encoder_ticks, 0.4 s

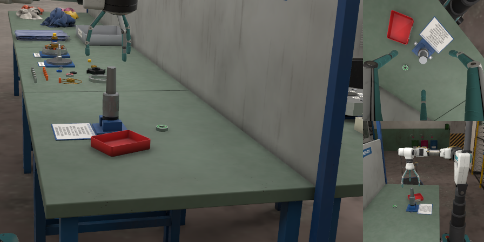R joints 87 26 -78 98 -92 101 153, 466 0 268, 0 0 -100, -16 99 0, 159, tips 0 -86 200, 74 43 200, -74 43 200. Torso joints 418. Base. Camera -57 -1966 610, 36 89 -27, 93 -36 5
3042,2338,1163,3160,1001,3198,3784,159,0,-86,200,74,43,200,-74,43,200,418,0,0,2048

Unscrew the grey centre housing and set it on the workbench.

2958,2363,1109,3186,921,3119,3809,126,0,-68,200,59,34,200,-59,34,200,420,0,0,2048
